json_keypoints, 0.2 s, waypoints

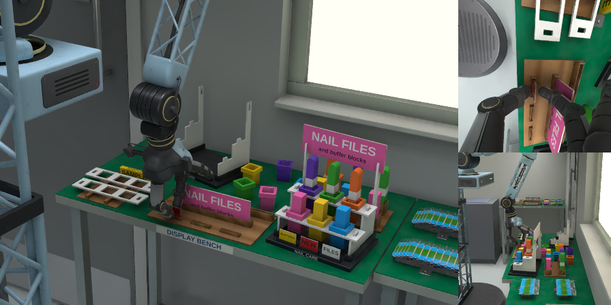R 419 -91 818, 22 2 -97, 97 8 22, 13, tips 0 -19 176, 30 125 157, 0 17 178, -30 124 157. Camera -756 -957 1605, 78 48 -41, 53 -85 2
{"arm": {"points": [392.0, -92.6, 935.3, 402.8, -91.8, 814.7, 434.8, -89.3, 822.1], "thumb": [0.0, -19.0, 176.1], "index": [30.3, 124.6, 157.0], "middle": [0.0, 17.2, 178.1], "ring": [-30.3, 124.4, 156.8]}}

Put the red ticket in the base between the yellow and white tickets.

{"arm": {"points": [392.2, -92.7, 935.8, 404.1, -91.9, 815.4, 433.9, -89.5, 822.2], "thumb": [0.0, -17.0, 176.1], "middle": [0.0, 15.2, 178.1], "ring": [-30.3, 124.5, 156.7]}}
